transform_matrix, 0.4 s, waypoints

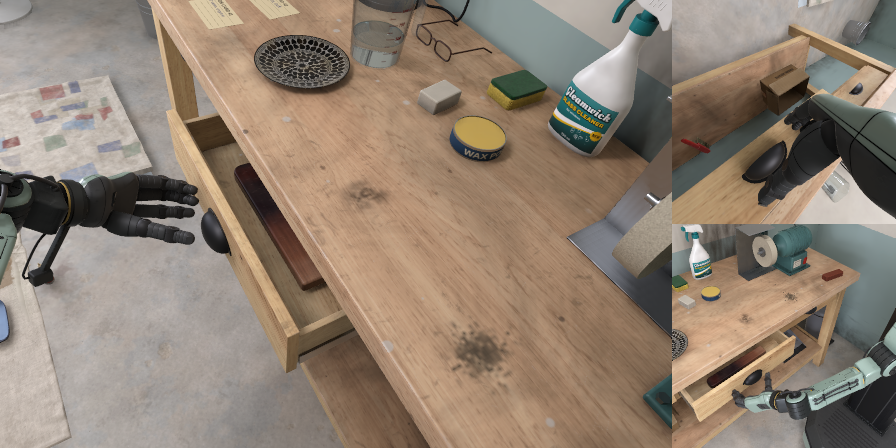R 480 -349 53, -42 -86 -30, 84 -24 -48, 115, tips 19 -13 148, 27 125 149, 5 126 150, -15 126 145. Camera -46 -263 671, 51 -39 -77, -50 -86 10
matrix: -0.343 0.841 -0.418 0.480 0.455 -0.240 -0.857 -0.349 -0.822 -0.484 -0.300 0.053; gripper: 0.115; thumb: 0.019 -0.013 0.148; index: 0.027 0.125 0.149; middle: 0.005 0.126 0.150; ring: -0.015 0.126 0.145

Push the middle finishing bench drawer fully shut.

matrix: -0.320 0.836 -0.446 0.479 0.409 -0.303 -0.861 -0.445 -0.855 -0.458 -0.245 0.052; ring: -0.019 0.127 0.146
